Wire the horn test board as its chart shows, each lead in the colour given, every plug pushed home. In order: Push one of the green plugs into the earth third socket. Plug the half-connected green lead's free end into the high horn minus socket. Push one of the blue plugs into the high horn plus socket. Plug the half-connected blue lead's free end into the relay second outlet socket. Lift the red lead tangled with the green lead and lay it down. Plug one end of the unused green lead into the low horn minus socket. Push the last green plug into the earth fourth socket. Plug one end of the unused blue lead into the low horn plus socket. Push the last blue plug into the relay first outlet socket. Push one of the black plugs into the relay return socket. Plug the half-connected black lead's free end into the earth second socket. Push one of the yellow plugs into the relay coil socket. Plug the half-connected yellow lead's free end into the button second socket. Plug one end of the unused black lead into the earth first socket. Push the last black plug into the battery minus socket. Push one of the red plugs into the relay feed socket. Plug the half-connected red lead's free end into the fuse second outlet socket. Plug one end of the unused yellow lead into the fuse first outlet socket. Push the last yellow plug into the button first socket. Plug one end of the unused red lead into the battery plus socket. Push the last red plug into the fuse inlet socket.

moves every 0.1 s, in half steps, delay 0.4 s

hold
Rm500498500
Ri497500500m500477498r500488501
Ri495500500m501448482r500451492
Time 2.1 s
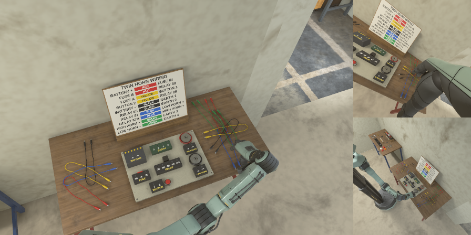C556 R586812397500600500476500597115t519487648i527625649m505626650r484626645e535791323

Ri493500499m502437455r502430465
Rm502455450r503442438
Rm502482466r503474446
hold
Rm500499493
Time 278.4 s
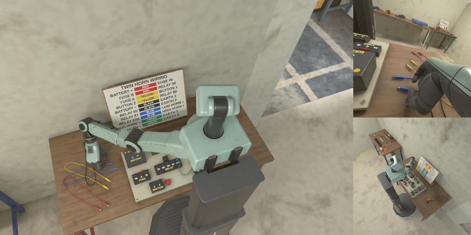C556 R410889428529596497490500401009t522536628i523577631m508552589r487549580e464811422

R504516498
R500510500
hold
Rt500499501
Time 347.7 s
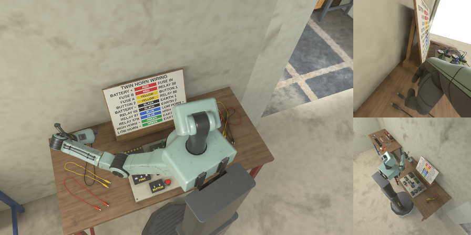C556 R385868459483592536593502538009t522537629i524577631m508552589r487548580e448820393

R500542504503502505500
R498524501
R499512498
R502504499
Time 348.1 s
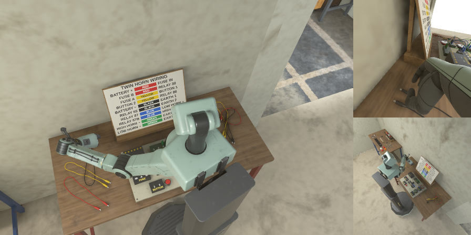C556 R385883460476588540593509535009t522537629i524577631m508552589r487548580e451822393

hold
R500500500
hold
R500500500
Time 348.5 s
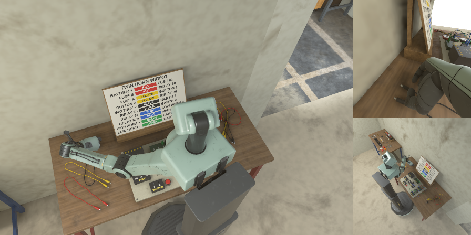C556 R384888461475588541593511534009t522537629i524577631m508552589r487548580e451822393

R500504504500494500500
R498510510500488500500
R498518514500484500500
R497522515500482500500
R497524511500488500500
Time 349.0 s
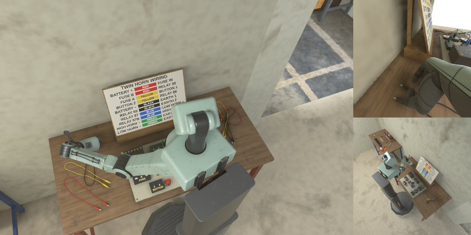C556 R384888461475588541593511535009t522537629i524577631m508552589r487548580e451823393

R498522505500494500500
R499516503
R501510502
hold
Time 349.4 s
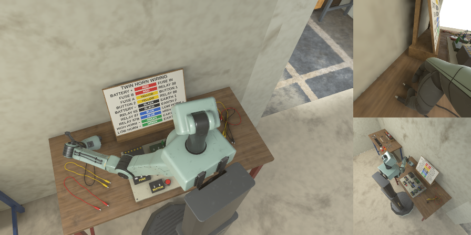C556 R384892464470588537588510546009t522537629i524577631m508552589r487548580e453824394

hold
Ri499501501
hold
Rt500501500i500499501
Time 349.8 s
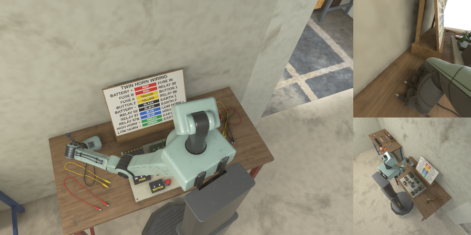C556 R384895464470588537588510547008t522537629i524576630m508552589r487548580e453824394

Rt500504500i500496501
hold
Rt500503500i500495500
Rt500502500i501495500
Rt500502500
Rt500503500i500496501
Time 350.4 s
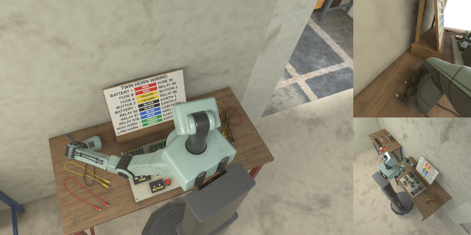C556 R384895464470588537588510547004t522540629i524573630m508552589r487548580e453824394

Rt500500499i499500500
Rt500502498i500498499m500500499r500500498
R500504500t501504497i501497497m500500496r500500496
R500502500i501496498
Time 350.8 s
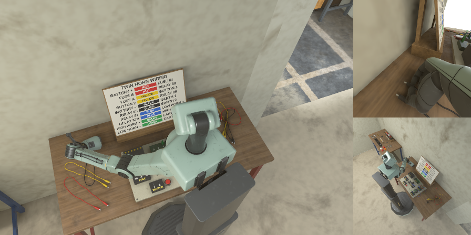C556 R384895464470588537588510547000t522542629i525568630m508552589r487548580e453824394

R500498500t501505499i501495499m500500496r500500496
R500496500t500503499i500496499m500500496r500500497
R500490500t500502500i500498499m500500496r500500497
R500484500t501501500i500499499m500500496r500501497
